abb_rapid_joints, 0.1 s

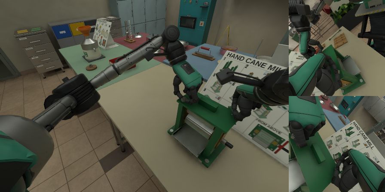R joints 81 43 -67 120 51 -91 65, 493 -84 995, -1 0 -100, 100 6 -1, 4, tips 18 34 106, 18 61 109, 6 45 63, -10 42 56, -22 42 51. L joints 78 30 -56 79 104 -97 -67, 497 75 994, 0 -1 -100, 45 89 -1, 4, tips 18 -35 106, 18 -62 108, 6 -45 62, -10 -43 56, -22 -42 51. Torso joints 243. Base. Head 26 33. Camera 135 41 1306, 68 36 -64, 43 -90 -5
T_ROB_R: MoveAbsJ [80.5,43.3,-67.3,119.6,50.7,-90.8,64.7], vmax, fine, tool0;
T_ROB_R: g_MoveTo 4.3;
T_ROB_R: Set_thumb [18.4,34.0,106.2];
T_ROB_R: Set_index [18.0,61.3,108.6];
T_ROB_R: Set_middle [6.5,45.3,62.5];
T_ROB_R: Set_ring [-10.4,42.4,55.9];
T_ROB_R: Set_little [-21.7,41.6,51.2];
T_ROB_L: MoveAbsJ [77.8,29.5,-55.6,79.1,104.0,-97.4,-67.2], vmax, fine, tool0;
T_ROB_L: g_MoveTo 4.0;
T_ROB_L: Set_thumb [18.0,-34.7,106.4];
T_ROB_L: Set_index [17.8,-62.2,108.0];
T_ROB_L: Set_middle [6.5,-45.2,62.3];
T_ROB_L: Set_ring [-10.1,-43.4,55.8];
T_ROB_L: Set_little [-21.8,-41.5,51.1];
Set_torso [243.2];
Set_base [0.0,0.0,0.0];
Set_head [25.8,33.1];

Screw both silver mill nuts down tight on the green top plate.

T_ROB_R: MoveAbsJ [80.3,43.7,-67.1,119.6,51.1,-90.3,63.8], vmax, fine, tool0;
T_ROB_R: g_MoveTo 1.5;
T_ROB_R: Set_thumb [17.9,33.5,106.2];
T_ROB_R: Set_index [17.9,61.3,108.6];
T_ROB_R: Set_middle [6.5,44.5,62.9];
T_ROB_R: Set_ring [-10.6,42.7,55.5];
T_ROB_R: Set_little [-21.3,41.5,51.2];
T_ROB_L: MoveAbsJ [77.9,29.7,-56.0,79.9,103.7,-96.6,-66.1], vmax, fine, tool0;
T_ROB_L: g_MoveTo 0.0;
T_ROB_L: Set_thumb [18.0,-34.6,106.4];
T_ROB_L: Set_index [17.8,-62.1,108.1];
T_ROB_L: Set_middle [6.5,-44.4,62.8];
T_ROB_L: Set_ring [-10.2,-43.6,55.5];
T_ROB_L: Set_little [-21.0,-40.8,51.0];
Set_base [0.0,-0.1,0.0];
